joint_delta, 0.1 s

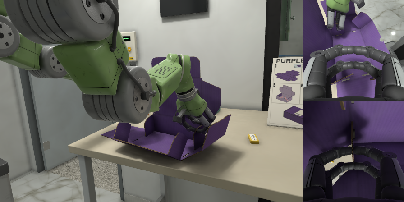R joints -13 -26 50 75 16 -83 -49, 532 -125 65, 49 -2 -87, 5 100 0, 0, tips 18 -8 130, 18 6 130, -18 5 129, -18 -5 129. L joints 8 -7 58 41 101 -135 32, 480 63 140, -15 -77 -62, -95 28 -11, 0, tips 18 6 128, 18 -4 128, -18 -5 127, -18 6 128. Torso joints 777. Base. Camera -179 -495 352, 76 61 -22, 62 -78 -6

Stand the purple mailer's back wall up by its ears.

R500504495494498504500500t500515490i499476481m500479483r500522483 L527531474431545528550501t501501501i500500501m500499501r500500501 B500500500
